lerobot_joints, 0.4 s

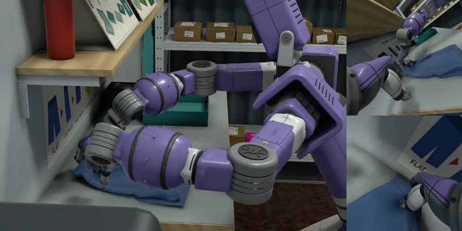R joints 124 -10 -95 57 -123 69 -111, 633 171 14, 0 0 -100, 99 11 0, 13, tips 17 40 119, 21 66 124, 4 70 123, -13 73 122. L joints 81 85 -40 90 136 -63 -67, 513 368 108, 24 -28 -93, -47 80 -36, 45, tips 15 -17 125, 21 -77 126, 4 -77 126, -13 -77 122. Torso joints 276. Base. Camera 10 1414 655, 28 -90 -33, -95 -30 1
{"right_j1.pos": 124.0, "right_j2.pos": -10.4, "right_j3.pos": -94.7, "right_j4.pos": 56.9, "right_j5.pos": -123.3, "right_j6.pos": 69.4, "right_j7.pos": -111.1, "right_grip.pos": 13, "right_thumb_x.pos": 16.6, "right_thumb_y.pos": 40.2, "right_thumb_z.pos": 118.7, "right_index_x.pos": 21.0, "right_index_y.pos": 65.6, "right_index_z.pos": 123.5, "right_middle_x.pos": 4.0, "right_middle_y.pos": 70.0, "right_middle_z.pos": 123.2, "right_ring_x.pos": -12.6, "right_ring_y.pos": 72.6, "right_ring_z.pos": 121.9, "left_j1.pos": 80.9, "left_j2.pos": 84.7, "left_j3.pos": -39.7, "left_j4.pos": 89.9, "left_j5.pos": 135.9, "left_j6.pos": -62.5, "left_j7.pos": -67.1, "left_grip.pos": 47, "left_thumb_x.pos": 14.9, "left_thumb_y.pos": -16.6, "left_thumb_z.pos": 124.6, "left_index_x.pos": 21.4, "left_index_y.pos": -76.8, "left_index_z.pos": 125.7, "left_middle_x.pos": 3.7, "left_middle_y.pos": -76.9, "left_middle_z.pos": 125.7, "left_ring_x.pos": -12.6, "left_ring_y.pos": -77.4, "left_ring_z.pos": 121.6, "t1.pos": 276.1, "forward.pos": 0.0, "left.pos": 0.0, "turn_left.pos": 0.0}

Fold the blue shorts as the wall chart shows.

{"right_j1.pos": 123.6, "right_j2.pos": -10.5, "right_j3.pos": -95.0, "right_j4.pos": 56.7, "right_j5.pos": -123.6, "right_j6.pos": 69.0, "right_j7.pos": -111.1, "right_grip.pos": 21, "right_thumb_x.pos": 15.3, "right_thumb_y.pos": 30.5, "right_thumb_z.pos": 123.6, "right_index_x.pos": 21.0, "right_index_y.pos": 65.4, "right_index_z.pos": 124.8, "right_middle_x.pos": 4.2, "right_middle_y.pos": 66.9, "right_middle_z.pos": 124.3, "right_ring_x.pos": -12.6, "right_ring_y.pos": 63.4, "right_ring_z.pos": 122.0, "left_j1.pos": 81.0, "left_j2.pos": 84.6, "left_j3.pos": -39.7, "left_j4.pos": 89.9, "left_j5.pos": 135.8, "left_j6.pos": -62.6, "left_j7.pos": -67.1, "left_grip.pos": 47, "left_thumb_x.pos": 15.0, "left_thumb_y.pos": -16.4, "left_thumb_z.pos": 124.6, "left_index_x.pos": 21.4, "left_index_y.pos": -76.3, "left_index_z.pos": 125.7, "left_middle_x.pos": 3.7, "left_middle_y.pos": -76.3, "left_middle_z.pos": 125.7, "left_ring_x.pos": -12.5, "left_ring_y.pos": -77.0, "left_ring_z.pos": 121.7, "t1.pos": 276.0, "forward.pos": 0.1, "left.pos": 0.0, "turn_left.pos": 0.0}
